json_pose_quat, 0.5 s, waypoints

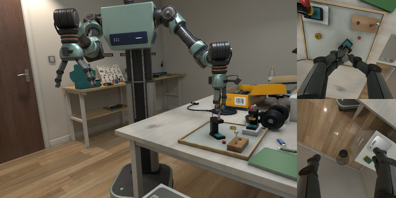R 615 -85 1037, 0 0 -100, 0 100 0, 126, tips 0 -75 146, 12 74 147, -12 74 147. L 457 467 893, -4 1 -100, 92 -39 -4, 6, tips 0 12 145, 12 -11 146, -12 -11 147. Base. Camera 1317 338 1108, -96 -19 -19, -18 98 -6
{"right": {"position": [0.615, -0.085, 1.037], "rotation": [0.001, 0.000, -1.000, 0.001], "gripper": 0.126, "thumb": [0.000, -0.075, 0.146], "index": [0.012, 0.074, 0.147], "middle": [-0.012, 0.074, 0.147]}, "left": {"position": [0.457, 0.467, 0.893], "rotation": [0.016, -0.835, -0.550, 0.016], "gripper": 0.006, "thumb": [0.000, 0.012, 0.145], "index": [0.012, -0.011, 0.146], "middle": [-0.012, -0.011, 0.147]}, "base": [0.000, 0.000, 0.000]}

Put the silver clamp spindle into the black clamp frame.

{"right": {"rotation": [0.001, 0.000, -1.000, 0.000]}, "left": {"position": [0.456, 0.466, 0.890], "rotation": [0.019, -0.949, -0.314, 0.011], "gripper": 0.000, "thumb": [0.000, 0.000, 0.139], "index": [0.012, -0.002, 0.142], "middle": [-0.012, -0.001, 0.142]}}
